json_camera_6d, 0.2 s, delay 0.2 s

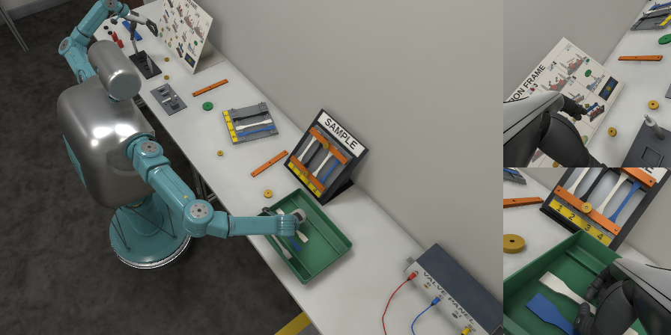R 150 218 1389, -16 46 87, 80 -46 39, 0, tips 18 35 107, 19 56 108, 6 43 69. L -530 -649 1770, 0 55 83, -96 24 -16, 96, tips 15 12 123, 21 -106 124, 4 -106 125. Base. Camera 1281, 0 -56 -83
{"right": {"position": [0.150, 0.218, 1.389], "rotation": [-0.578, -0.762, 0.293, 0.800, -0.457, 0.389], "gripper": 0.000, "thumb": [0.018, 0.035, 0.107], "index": [0.019, 0.056, 0.108], "middle": [0.006, 0.043, 0.069]}, "left": {"position": [-0.530, -0.649, 1.770], "rotation": [0.283, 0.798, -0.532, -0.959, 0.237, -0.155], "gripper": 0.096, "thumb": [0.015, 0.012, 0.123], "index": [0.021, -0.106, 0.124], "middle": [0.004, -0.106, 0.125]}, "base": [0.000, 0.000, 0.000]}

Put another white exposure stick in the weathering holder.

{"right": {"position": [0.148, 0.181, 1.343], "rotation": [-0.584, -0.755, 0.297, 0.795, -0.460, 0.395], "gripper": 0.000, "thumb": [0.018, 0.036, 0.106], "index": [0.019, 0.054, 0.107], "middle": [0.006, 0.043, 0.069]}, "left": {"position": [-0.530, -0.649, 1.770], "rotation": [0.283, 0.798, -0.532, -0.959, 0.237, -0.155], "gripper": 0.096, "thumb": [0.015, 0.012, 0.123], "index": [0.021, -0.106, 0.124], "middle": [0.004, -0.106, 0.125]}, "base": [0.000, 0.000, 0.000]}
